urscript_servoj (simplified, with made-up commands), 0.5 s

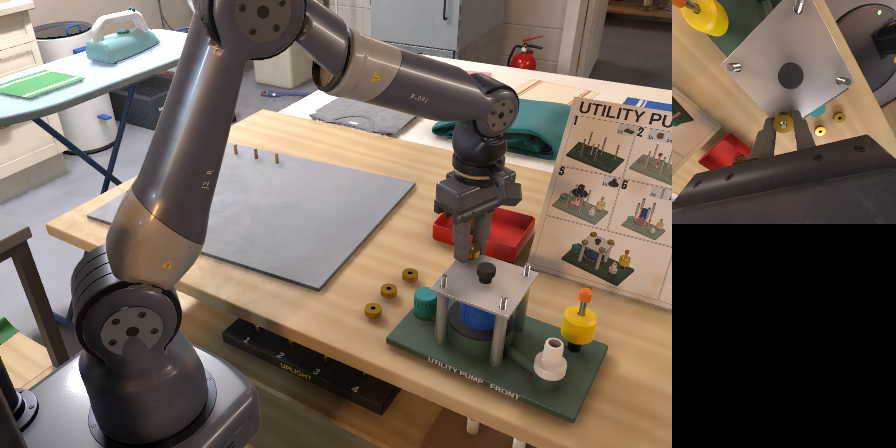R joints 34 35 79 0 66 79, 459 -270 129, 0 0 -100, -92 40 0, 26. Torso joints 487. Base. Camera -275 -528 651, 70 47 -53, 54 -84 -4
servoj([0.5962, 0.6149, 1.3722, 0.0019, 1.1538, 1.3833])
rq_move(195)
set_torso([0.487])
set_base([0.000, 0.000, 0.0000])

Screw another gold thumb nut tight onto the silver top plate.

servoj([0.5980, 0.6088, 1.3629, 0.0016, 1.1697, 1.3901])
rq_move(163)
set_base([0.000, 0.000, -0.0001])
